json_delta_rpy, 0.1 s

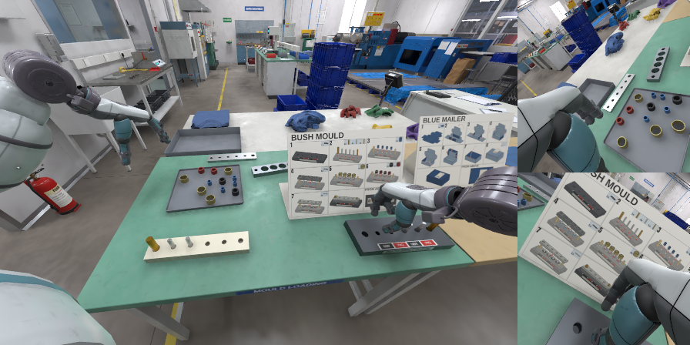R 649 -156 949, 2 2 -100, 86 50 3, 17, tips 21 31 153, 23 85 155, 9 52 90. L 497 568 1081, 0 0 -100, -100 0 0, 119, tips 21 14 152, 30 -130 154, 6 -130 154. Base. Head 26 39. Camera 222 37 1374, 70 33 -64, 43 -90 0

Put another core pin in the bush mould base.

{"right": {"position": {"x": -11.5, "y": 19.8, "z": 1.5}, "rotation": {"roll": -0.1, "pitch": 0.1, "yaw": -0.1}, "grip": 0.14}}
